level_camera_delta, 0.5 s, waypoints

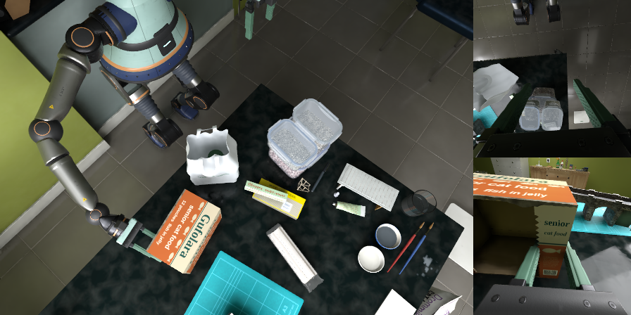R -215 1023 68, 83 34 -45, -48 1 -87, 37. L 73 693 658, 0 100 0, 64 0 76, 80. Camera 1841, 1 94 35, 100 -1 0

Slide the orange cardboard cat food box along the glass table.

R425498576500516500490 L500500500
